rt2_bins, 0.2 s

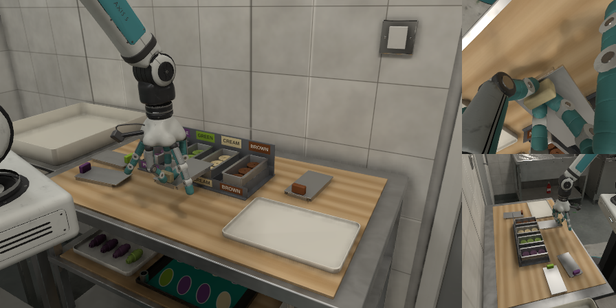R 436 42 101, 4 1 -100, 98 20 4, 10, tips 0 -13 146, 98 -32 141, 7 11 146, -7 11 146, -90 -29 145. Base. Camera -31 -641 492, 65 65 -39, 70 -71 -2

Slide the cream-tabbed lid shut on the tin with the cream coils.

0 128 128 123 126 126 128 255 128 128 128 128 128 128 128 128 128 128 128 128 128 128 128 128 128 128
